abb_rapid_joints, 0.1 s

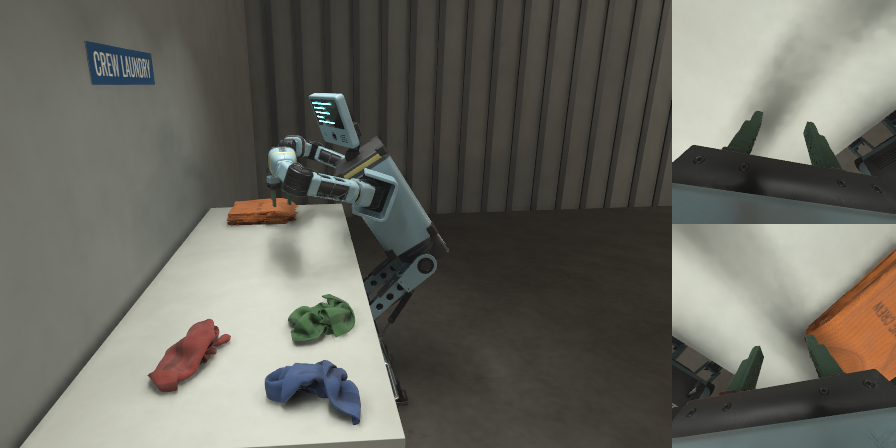R joints 140 35 -84 110 109 -99 17, 447 -131 1001, 1 0 -100, 87 -50 1, 61. L joints 141 35 -86 110 109 -98 16, 450 134 1001, 0 0 -100, -87 -49 0, 58. Torso joints 328. Base. Camera 190 2038 1489, 1 -96 -29, -100 -1 -2
T_ROB_R: MoveAbsJ [139.7,35.1,-84.5,110.3,108.5,-99.2,17.2], vmax, fine, tool0;
T_ROB_R: g_MoveTo 60.6;
T_ROB_L: MoveAbsJ [141.2,35.3,-86.5,109.6,109.3,-98.3,15.6], vmax, fine, tool0;
T_ROB_L: g_MoveTo 58.2;
Set_torso [328.2];
Set_base [0.0,0.0,0.0];

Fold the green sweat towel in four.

T_ROB_R: MoveAbsJ [139.7,35.0,-84.5,110.4,108.5,-99.2,17.3], vmax, fine, tool0;
T_ROB_L: MoveAbsJ [141.2,35.5,-86.4,109.7,109.3,-98.3,15.6], vmax, fine, tool0;
Set_base [-10.0,32.2,0.3];
